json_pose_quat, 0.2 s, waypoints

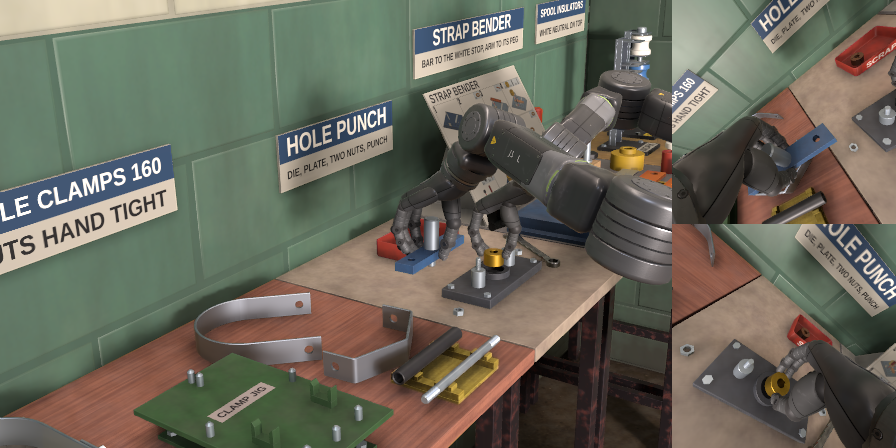R 534 -52 64, 0 0 -100, 97 -25 0, 29, tips 15 26 124, 24 70 125, 6 70 125, -10 43 56, -22 42 51. L 580 197 152, 0 0 -100, -97 25 0, 25, tips 15 -28 124, 20 -68 125, 4 -68 125, -12 -67 121, -28 -66 109. Base. Camera 247 1334 606, 37 -87 -33, -92 -38 -4
{"right": {"position": [0.534, -0.052, 0.064], "rotation": [0.000, 0.791, 0.612, 0.000], "gripper": 0.029, "thumb": [0.015, 0.026, 0.124], "index": [0.024, 0.070, 0.125], "middle": [0.006, 0.070, 0.125], "ring": [-0.010, 0.043, 0.056], "little": [-0.022, 0.042, 0.051]}, "left": {"position": [0.580, 0.197, 0.152], "rotation": [0.000, -0.612, 0.790, -0.001], "gripper": 0.025, "thumb": [0.015, -0.028, 0.124], "index": [0.020, -0.068, 0.125], "middle": [0.004, -0.068, 0.125], "ring": [-0.012, -0.067, 0.121], "little": [-0.028, -0.066, 0.109]}, "base": [0.000, 0.000, 0.000]}

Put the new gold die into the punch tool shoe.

{"right": {"position": [0.534, -0.051, 0.062], "gripper": 0.014, "thumb": [0.017, 0.043, 0.119], "index": [0.023, 0.059, 0.123], "middle": [0.006, 0.062, 0.122], "ring": [-0.010, 0.044, 0.056], "little": [-0.021, 0.042, 0.051]}, "left": {"position": [0.579, 0.196, 0.155], "gripper": 0.010, "thumb": [0.015, -0.055, 0.114], "index": [0.020, -0.051, 0.120], "middle": [0.005, -0.061, 0.123], "ring": [-0.012, -0.062, 0.119]}}
